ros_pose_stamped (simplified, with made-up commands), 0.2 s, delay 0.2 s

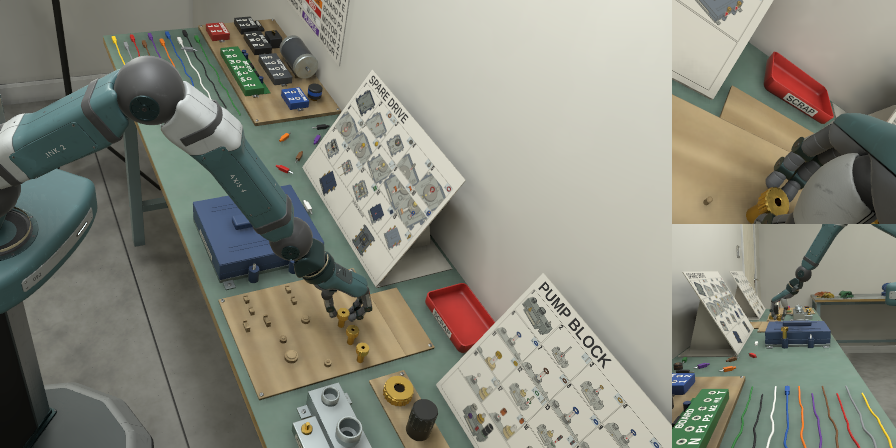R 638 223 40, 3 1 -100, 94 34 3, 21, tips 15 28 124, 24 64 125, 7 64 125. Base. Camera 782 -706 1109, -15 73 -67, 94 30 12
pose: {position: {x: 0.6384, y: 0.2230, z: 0.0398}, orientation: {x: 0.576, y: 0.818, z: 0.012, w: 0.008}}
gripper: {position: 0.0207}
thumb: {thumb_x: 0.0152, thumb_y: 0.0284, thumb_z: 0.1243}
index: {index_x: 0.0238, index_y: 0.0642, index_z: 0.1252}
middle: {middle_x: 0.0066, middle_y: 0.0640, middle_z: 0.1252}
base: {forward: 0.0000, left: 0.0000, turn_left: 0.000}

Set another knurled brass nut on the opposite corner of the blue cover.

pose: {position: {x: 0.6384, y: 0.2230, z: 0.0397}, orientation: {x: 0.575, y: 0.818, z: 0.012, w: 0.008}}
gripper: {position: 0.0032}
thumb: {thumb_x: 0.0155, thumb_y: 0.0356, thumb_z: 0.1228}
index: {index_x: 0.0231, index_y: 0.0606, index_z: 0.1242}
middle: {middle_x: 0.0066, middle_y: 0.0608, middle_z: 0.1244}
